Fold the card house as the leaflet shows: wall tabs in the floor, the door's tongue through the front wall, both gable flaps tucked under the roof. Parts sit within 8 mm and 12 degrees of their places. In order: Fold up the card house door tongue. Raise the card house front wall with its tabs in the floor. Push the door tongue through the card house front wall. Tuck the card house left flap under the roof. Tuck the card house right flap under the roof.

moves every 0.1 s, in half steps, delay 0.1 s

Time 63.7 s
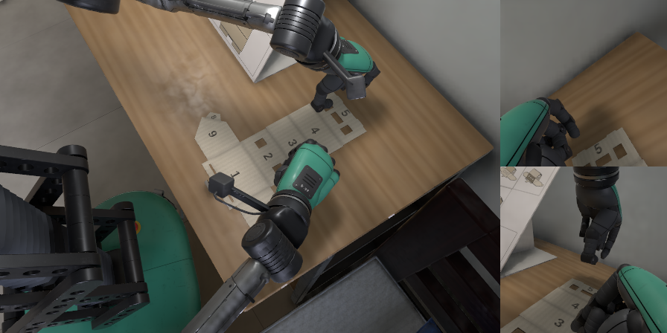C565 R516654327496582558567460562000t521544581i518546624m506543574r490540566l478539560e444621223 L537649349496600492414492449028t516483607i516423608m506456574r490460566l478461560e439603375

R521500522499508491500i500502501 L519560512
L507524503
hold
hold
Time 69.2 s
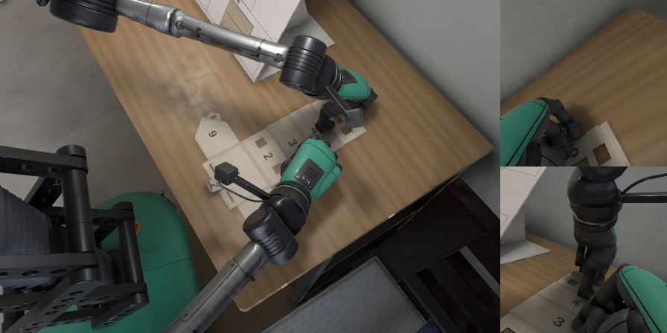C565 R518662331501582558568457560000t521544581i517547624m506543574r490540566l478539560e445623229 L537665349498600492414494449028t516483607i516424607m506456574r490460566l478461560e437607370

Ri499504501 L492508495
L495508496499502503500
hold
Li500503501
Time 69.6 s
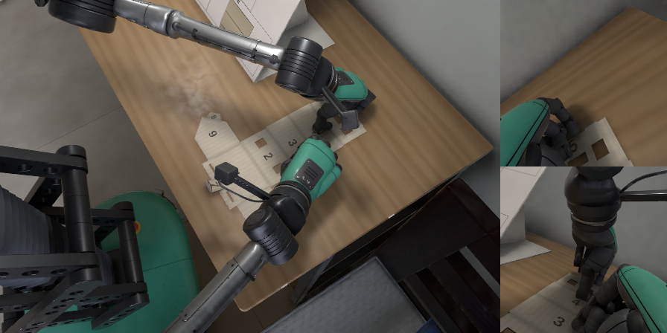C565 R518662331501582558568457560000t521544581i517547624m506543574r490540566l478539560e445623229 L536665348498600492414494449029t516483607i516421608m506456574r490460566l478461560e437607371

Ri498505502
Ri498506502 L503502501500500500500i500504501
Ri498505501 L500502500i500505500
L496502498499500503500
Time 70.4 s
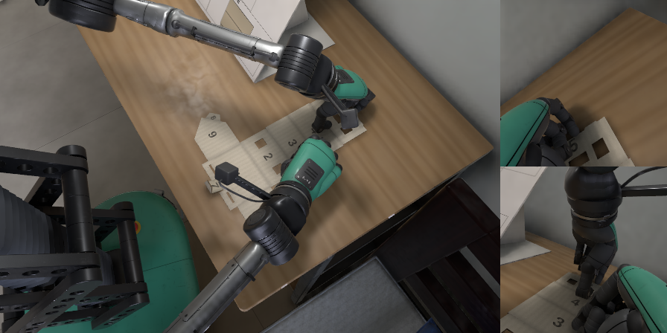C565 R518662331501582558568457560000t521544581i517548624m506543574r490540566l478539560e445623229 L535663348497600492414494449030t516483607i515420609m506456574r490460566l478461560e436607371

L494486494i501509497
L493486493
Ri498506502 L493492493i501510497
Ri498507502 Li501511497
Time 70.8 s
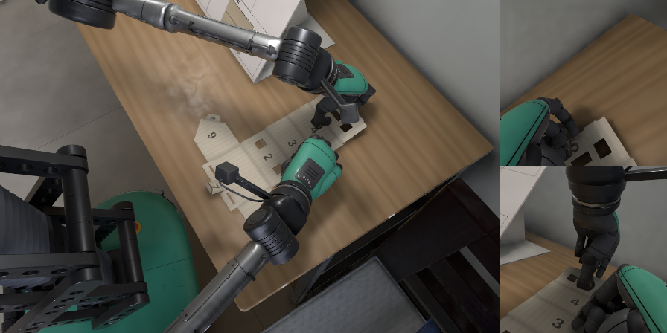C565 R518662332501582558568457560000t521544581i517547624m506543574r490540566l478539560e445623229 L535660348497600492414494449030t516483607i515420609m506456574r490460566l478461560e436607373

R499516498i498506502 Li501511496
Li502512496
hold
L491498489500498500500
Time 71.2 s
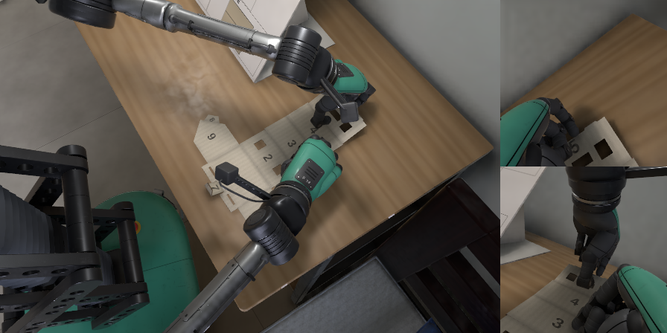C565 R518662331501582558568457560000t521544581i517548625m506543574r490540566l478539560e445623229 L535660348497600492414494449029t516483607i516422607m506456574r490460566l478461560e436607373

L485492484501496497500i502512497
L482492483502496496500
L482494483502498496500
L482498483502500496500
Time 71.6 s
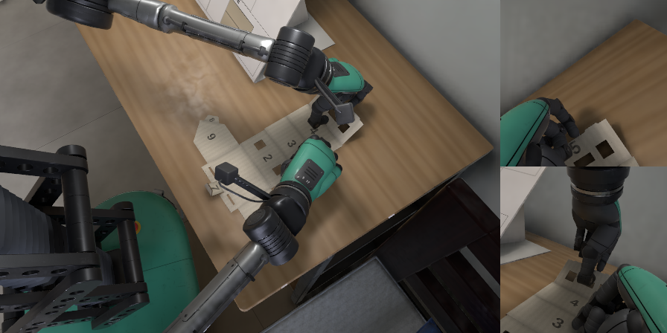C565 R518662331501582558568457560000t521544581i517548625m506543574r490540566l478539560e445623229 L533656347501600494416498446028t516483607i517425605m506456574r490460566l478461560e434609374

Ri499504501 L483502485i501509499
L484504482502502499500i500507501
R501516502 L485506484503502498500i500504502
Ri499505501 L489508486i499502503
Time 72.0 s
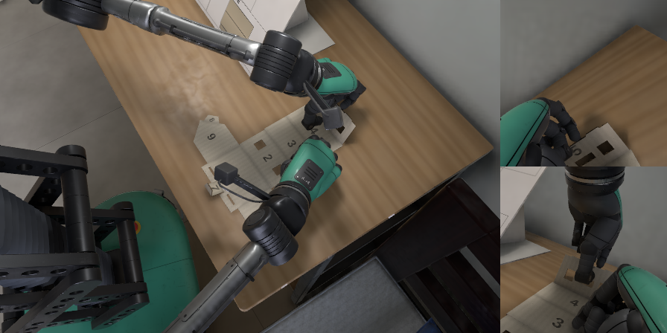C565 R518662331501582558568457559000t521544581i517549625m506543574r490540566l478539560e445623229 L530654345505600496416502446024t516483607i518431604m506456574r490460566l478461560e432611375

Ri498506501 Li499499504
Ri498507502 Li499497505
Ri499502501 Li498496505
R500518500i499501500 Li498495504
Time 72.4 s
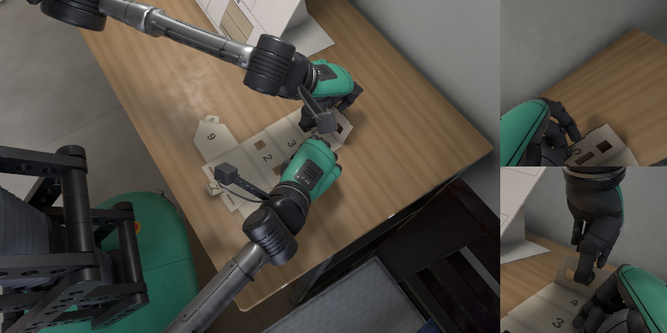C565 R518662331501582558568457559000t521544581i517550625m506543574r490540566l478539560e445623229 L529653344506600497416503447026t516483607i517428606m506456574r490460566l478461560e432611375

Ri499500500 Li499496503
Ri500499500
Ri500498499
R500518500i499500500 L500514500t501495500i500505500
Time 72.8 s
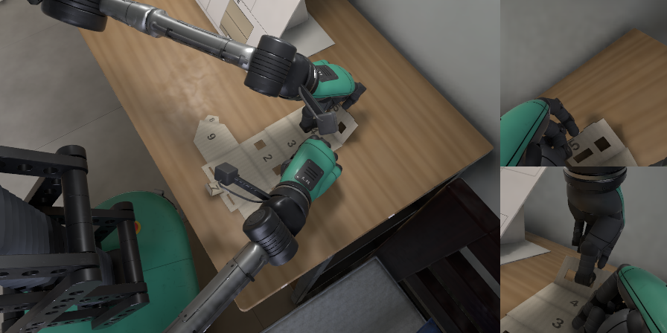C565 R518662331501582558568457559000t521544581i517549625m506543574r490540566l478539560e445623229 L529654344506600497415503447030t516483607i515420609m506456574r490460566l478461560e432611375

L507514507500500507500t501494500i500502500
L516512514499500510500
Ri500498499 L521510518499500513500i500501500
Ri500497498 L522506517498500511500
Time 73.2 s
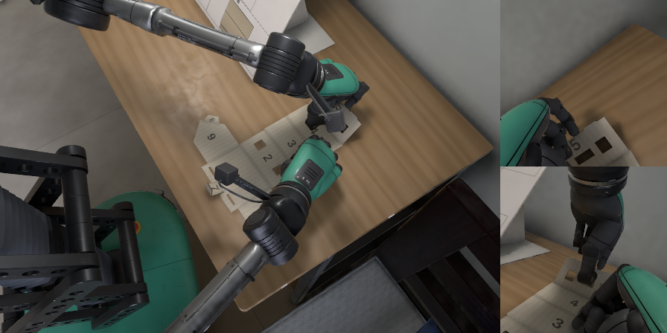C565 R518662331501582558568457559000t521544581i517548624m506543574r490540566l478539560e445623229 L532655346500600497415498447024t517477607i516420608m506456574r490460566l478461560e434609373

L524506516498498508500
Ri500499499 L523510514497500507500t500502499i501504499
Ri501493498 L523510514496500505500t500505499i500501499
Ri501492497 L519510512496500505500t500499500i500505500
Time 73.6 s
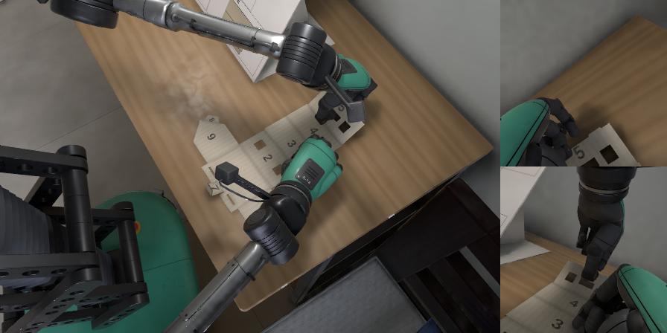C565 R518662332501582558568457559000t521544581i517548624m506543574r490540566l478539560e445623229 L536657349495600495416493447024t517479606i516423607m506456574r490460566l478461560e438605371

Ri502491496 L513506506t500498500i501509500
Ri501492497 Li501507500
R496518498497500502500 Li501505500
Ri501491496 Lt500499500i500503500
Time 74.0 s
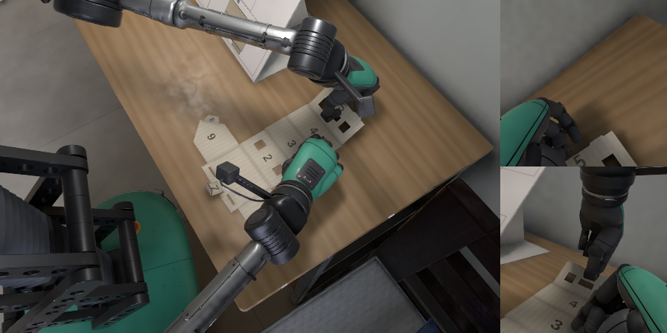C565 R518662332502582558568457559000t521544581i517546624m506543574r490540566l478539560e445623229 L537658350494600494416491447018t517477606i517431608m506456574r490460566l478461560e440604370

Ri502490495 Lt500497500
Ri502489495 Lt501497500
Ri502488494 Lt501496499i501505498m500500499l500500499
Ri502488494 L502502499t500501500i500501500m500500499l501500500
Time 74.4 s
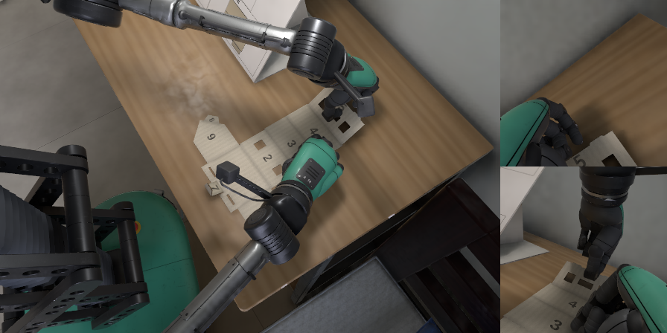C565 R519662331502582558568457559000t521544581i519545623m506543574r490540566l478539560e445623229 L538658350494600494416491447012t517473606i518435607m506456574r490460566l478461559e440604370

Ri500490495 Lt500499500i500501500
Ri501489495 L501502502i500498501m500500501
hold
R494518499
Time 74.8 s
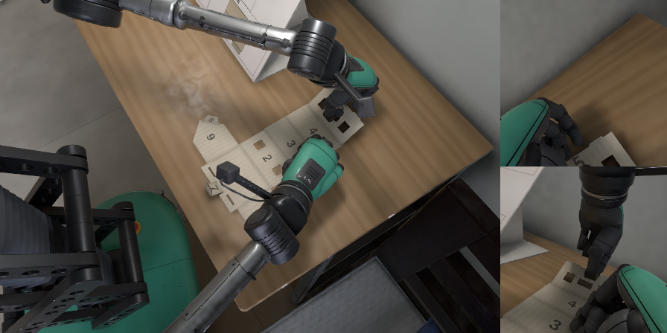C565 R519662332502582558568457559000t521544581i519544623m506543574r490540566l478539560e445623229 L538658350494600494416491447012t517472606i518434608m506456574r490460566l479461559e440604370

hold
L500504500
Ri501491496 L500508500499500503500
Ri501492496 L500512500500498504500
L502512499500498504500
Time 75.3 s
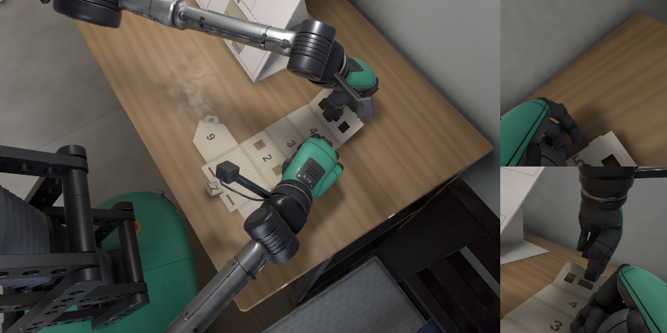C565 R519662331502582558568457559000t521544580i519543623m506543574r490540566l478539560e445623229 L537659350493600494416490447012t517472606i518434608m506456574r490460566l479461559e440604369

Ri499494497 L502508499
R494516502i499491495 L501504502501500502500
R494518499i498495497
hold
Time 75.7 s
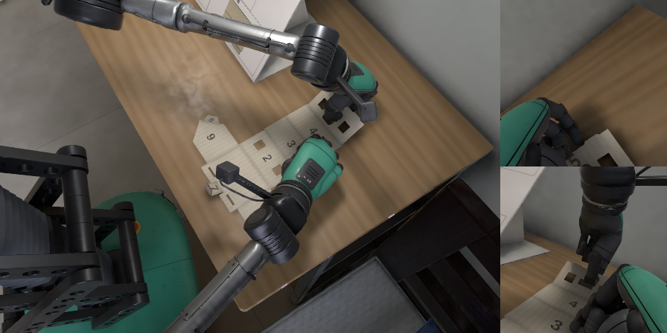C565 R518662332502581558568457559000t521544581i518543623m506543574r490540566l478539560e445623229 L537660350491599494416489446012t517472606i518434608m506456574r490460566l479461559e441604368

R497520495i500496498 L502500499
hold
Lt500497500i500504500
Lt500495500i500505500
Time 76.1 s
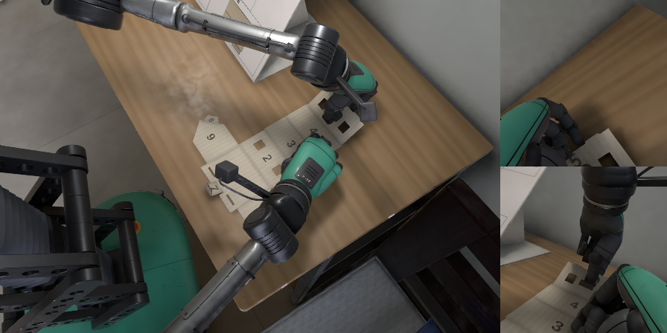C565 R518662332501581558568457559000t521544581i518544623m506543574r490540566l478539560e445623229 L537660350491599494416489446012t517472606i518434608m506456574r490460566l479461559e441604368

R500518496i500494497 Li500505500
Li500505500
Ri501494497 Li500505500
Ri501494497 Lt500498500i500505500
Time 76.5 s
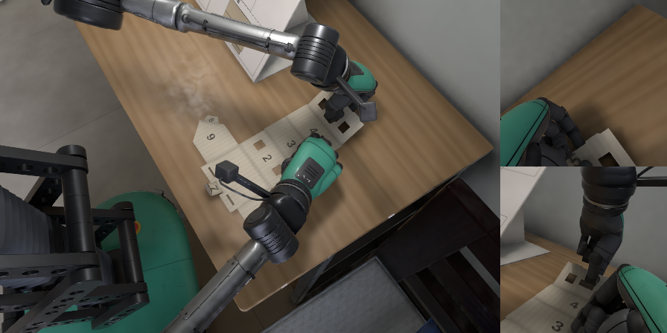C565 R518662332501582558568457559000t521544581i518544623m506543574r490540566l478539560e445623229 L537660350491599494416489446004t517467606i518440608m506456574r490460566l479461559e441604368

Ri501493497 Lt500497500i500505500
Lt500500501i501505500
Ri501492496 Lt501499499i501502498m500500499
Lt501496497i501505496m500500497r500499498l500499498
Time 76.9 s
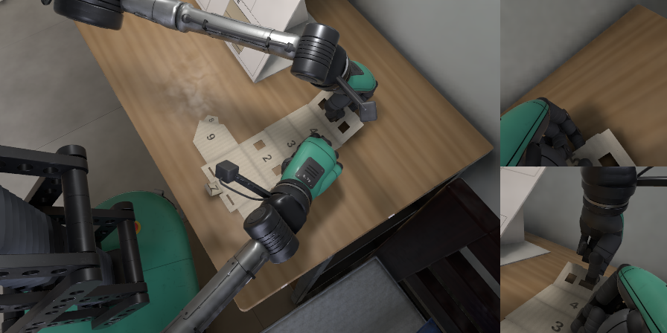C565 R518662332501582558568457559000t521544581i518544623m506543574r490540566l478539560e445623229 L537660350491599494417489446001t517467607i519444609m506457574r490460566l479461559e441604368

Lt501493496i501506495r500500497l500500497
R497518495 Lm500500497r500500497l501500497
Ri502492496 Lt501493497i502508496m500500497r500500497l501500497
Ri502491496 Lm500500497r500500497
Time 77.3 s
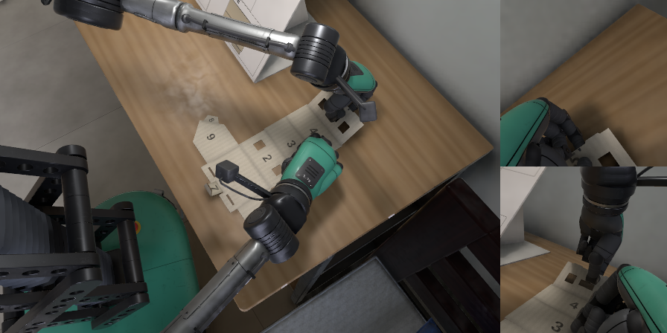C565 R518662332501582558568457559000t521544581i518544623m506543574r490540566l478539560e445623229 L537660350491599494417489446000t518465605i519444608m507456571r490460563l479461556e441604368

Lm500500497r500500497l500500498
L503502501m500500497r500500497l500500498
hold
L500498500t500494498m500500497r500499498l500499498
